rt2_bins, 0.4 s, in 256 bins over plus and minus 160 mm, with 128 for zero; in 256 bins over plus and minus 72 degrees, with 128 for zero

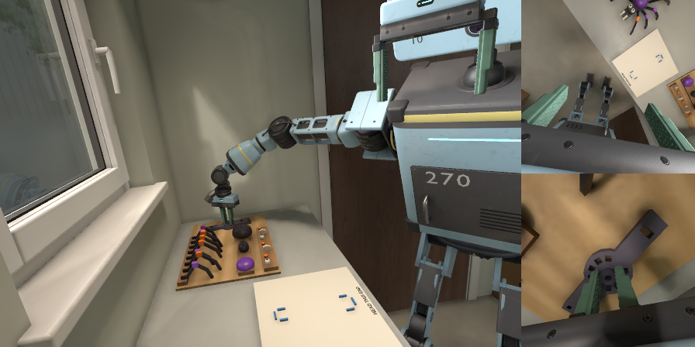R 226 -807 794, 0 0 -100, 32 -95 0, 21. L 431 -33 1272, 0 0 -100, 0 -100 0, 110. Base. Camera 888 70 1290, -69 -68 -27, -67 73 -12

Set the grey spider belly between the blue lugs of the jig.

0 130 132 154 128 128 128 225 128 128 128 128 128 128 0 128 128 128
